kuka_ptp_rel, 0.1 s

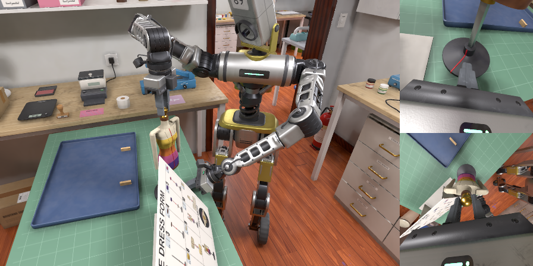R joints 140 42 -126 88 -55 93 133, 450 -257 371, 0 0 -100, -99 13 0, 25. L joints 80 -5 -127 70 48 4 -137, 441 -206 30, 14 -82 -56, -99 -17 0, 0. Torso joints 467. Base. Camera 1099 15 751, -81 -19 -56, -23 97 0

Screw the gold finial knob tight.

R: PTP_REL {A1 0.06, A2 0.00, A3 -0.07, A4 0.02, A5 0.03, A6 -0.02, A7 0.54}
R: GRIP(18.5)
